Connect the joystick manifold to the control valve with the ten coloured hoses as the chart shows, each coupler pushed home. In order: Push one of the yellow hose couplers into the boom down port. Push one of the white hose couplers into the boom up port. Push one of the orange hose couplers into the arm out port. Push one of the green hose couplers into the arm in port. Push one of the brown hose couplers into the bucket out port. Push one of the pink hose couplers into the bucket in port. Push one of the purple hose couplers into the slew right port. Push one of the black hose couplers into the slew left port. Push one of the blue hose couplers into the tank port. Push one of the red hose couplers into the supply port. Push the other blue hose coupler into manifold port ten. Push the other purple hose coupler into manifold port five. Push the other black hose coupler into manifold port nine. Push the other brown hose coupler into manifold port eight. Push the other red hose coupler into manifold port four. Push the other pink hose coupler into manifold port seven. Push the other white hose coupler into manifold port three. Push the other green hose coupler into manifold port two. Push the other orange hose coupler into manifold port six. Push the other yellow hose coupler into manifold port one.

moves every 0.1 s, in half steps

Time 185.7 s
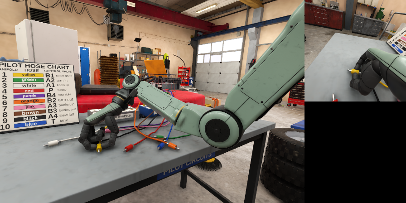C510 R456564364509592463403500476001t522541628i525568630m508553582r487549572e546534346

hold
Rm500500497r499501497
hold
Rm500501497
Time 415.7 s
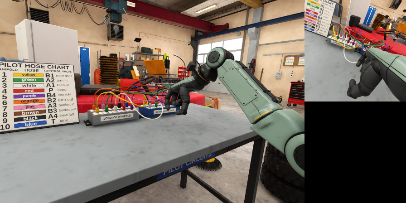C510 R522539403470595491456495590033t521520633i521592634m508552589r487549580e585537319

R558508523485508511500
R539508516490506507500
R521504509
hold
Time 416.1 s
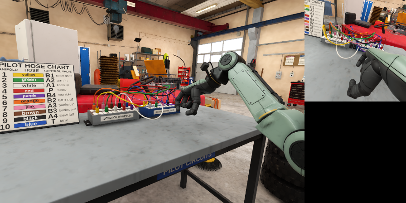C510 R531541407464592484460500592033t521520633i521592634m508552589r487549580e585537320

hold
hold
hold
hold
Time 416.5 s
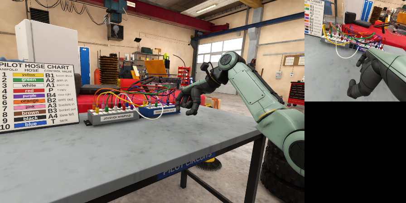C510 R531541407464592485460500592033t521520633i521592634m508552589r487549580e585537320

hold
hold
hold
hold
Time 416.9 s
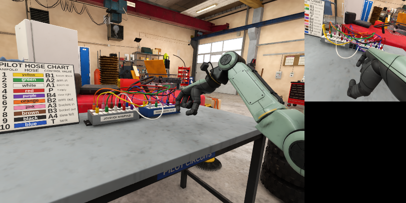C510 R531541407464592485460500592033t521520633i521592634m508552589r487549580e585537320

hold
hold
hold
hold
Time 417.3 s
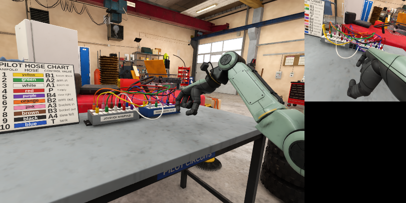C510 R531541407464592485460500592033t521520633i521592634m508552589r487549580e585537320

done
